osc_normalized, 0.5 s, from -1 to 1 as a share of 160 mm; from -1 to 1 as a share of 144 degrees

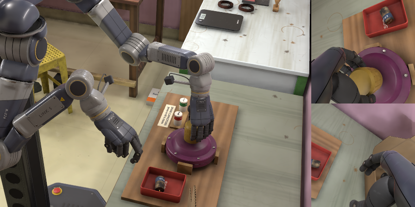R 366 -275 247, 0 0 -100, 97 -23 0, 60, tips 15 9 124, 23 84 126, 6 84 125, -10 40 66, -21 39 59. L 537 11 136, -10 32 -94, -31 89 34, 55, tips 15 -13 124, 22 -83 125, 4 -84 125, -13 -78 122, -28 -80 109. Base. Camera 599 -1160 1123, -13 78 -61, 98 19 4

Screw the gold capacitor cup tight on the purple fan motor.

[0.000, 0.000, 0.000, 0.000, 0.000, 0.000, -0.25, 0.000, 0.000, 0.000, 0.000, 0.000, 0.000, 0.000, 0.000, 0.000, 0.000, 0.000, 0.000, 0.000, 0.000, 0.000, -0.007, 0.016, -0.005, 0.001, 0.001, -0.434, 0.17, 0.000, 0.000, 0.000, 0.000, 0.000, 0.000, 0.000, 0.000, 0.000, 0.000, 0.000, 0.000, 0.000, 0.000, 0.000, 0.000, 0.000, 0.000]
